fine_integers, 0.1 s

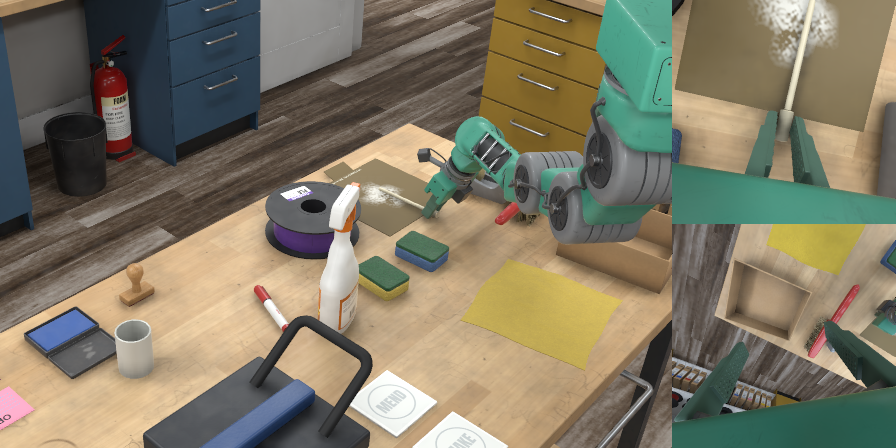R 550 32 298, 0 0 -100, 0 100 0, 104. L 675 369 5, 28 30 -91, 71 -70 0, 19. Base. Camera -986 692 1081, 83 -6 -55, -4 -100 5
54955,3211,29796,-2,31407,1,10400,67469,36853,504,-26915,-11295,-5740,1894,0,0,0

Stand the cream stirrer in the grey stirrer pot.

54955,3211,29798,-1,31412,3,10400,67595,36917,504,-26923,-11289,-5747,846,8,-6,0
